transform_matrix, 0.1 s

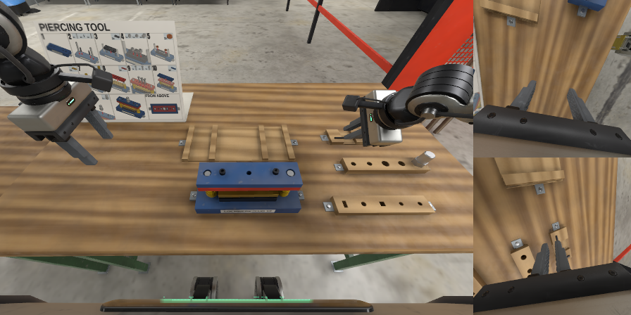R 458 -304 957, 50 0 -87, 87 -1 50, 13. L 358 290 1013, 0 0 -100, -100 0 0, 62. Base. Head 0 52. Camera 115 0 1285, 62 0 -79, 0 -100 0
right matrix: 0.005 0.867 0.499 0.458 1.000 -0.007 0.002 -0.304 0.006 0.499 -0.867 0.957; gripper: 0.013
left matrix: 0.001 -1.000 0.001 0.358 -1.000 -0.001 0.000 0.290 0.000 -0.001 -1.000 1.013; gripper: 0.062
base: 0.000 0.000 0.000
head: 0.001 0.908

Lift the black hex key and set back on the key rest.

right matrix: -0.009 0.865 0.503 0.481 1.000 0.005 0.008 -0.343 0.004 0.503 -0.865 0.939; gripper: 0.012
left matrix: 0.001 -1.000 -0.001 0.359 -1.000 -0.001 -0.001 0.290 0.001 0.001 -1.000 1.013
